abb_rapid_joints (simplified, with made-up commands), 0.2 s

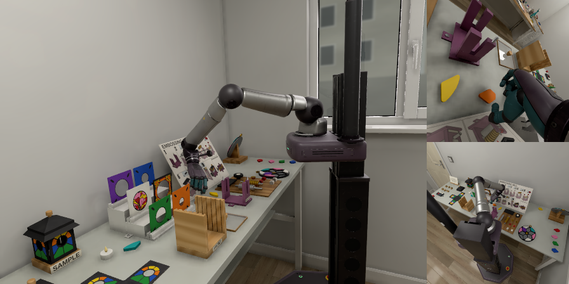R joints -22 77 -43 73 -105 -85 6, 555 75 45, 15 10 -98, -63 77 -2, 28, tips 16 18 106, 16 77 107, 7 44 74, -10 40 66, -21 39 60. Torso joints 775. Base. Camera 258 1208 485, 18 -97 -18, -98 -17 -6
MoveAbsJ [-22.0,76.7,-42.8,73.1,-104.7,-85.3,6.3], v10, fine, tool0;
g_MoveTo 27.6;
Set_thumb [15.9,17.6,106.3];
Set_index [16.2,76.5,107.3];
Set_middle [6.6,43.9,74.1];
Set_ring [-10.1,40.0,66.2];
Set_little [-21.2,38.6,59.8];
Set_torso [774.7];
Set_base [0.0,0.0,0.0];

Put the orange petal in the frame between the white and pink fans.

MoveAbsJ [-21.2,78.3,-41.6,72.4,-102.4,-84.1,9.4], v80, fine, tool0;
Set_thumb [15.8,17.2,106.1];
Set_index [15.6,76.4,107.2];
Set_middle [6.6,43.9,73.9];
Set_ring [-10.2,40.7,65.3];
Set_little [-21.2,39.1,59.4];
Set_base [0.0,-0.2,0.0];
